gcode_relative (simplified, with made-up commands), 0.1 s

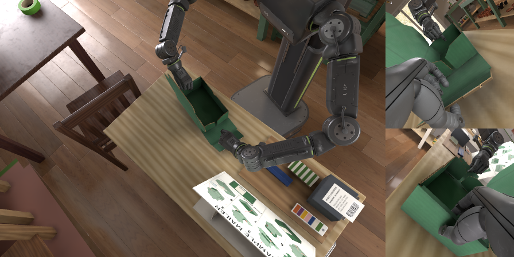R 487 -91 41, 0 11 -99, -7 99 11, 0, tips 14 30 104, 14 46 103, 5 38 50, -8 36 47, -18 35 43. L 482 212 24, 4 -30 -95, -12 95 -30, 18, tips 14 -18 91, 14 -61 92, 5 -37 62, -8 -34 56, -18 -33 50. Base. Camera 703 516 1071, -11 -38 -92, -85 52 -11

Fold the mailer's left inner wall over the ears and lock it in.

T1 G91 G1 X0.0 Y0.0 Z0.0 A0.0 B0.0 C0.0 S0.3
T2 G91 G1 X0.0 Y-6.1 Z4.3 A-0.3 B0.0 C0.0 S18.4
